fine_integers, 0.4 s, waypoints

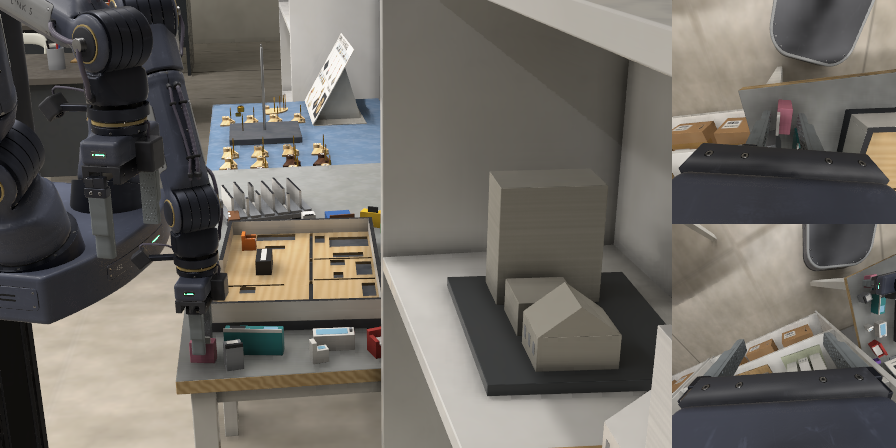R 386 -431 337, 0 0 -100, 0 100 0, 110. L 331 -119 36, 0 1 -100, -15 99 1, 37. Base. Camera 888 -1392 709, -24 91 -33, 97 25 -2
38607,-43143,33749,0,-31395,-12,11000,33113,-11880,3569,2306,-31318,-160,3686,0,0,0

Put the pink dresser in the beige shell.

38579,-43140,33758,1,-31406,10,11000,33106,-11875,2887,2309,-31330,-129,0,-16,-9,-1
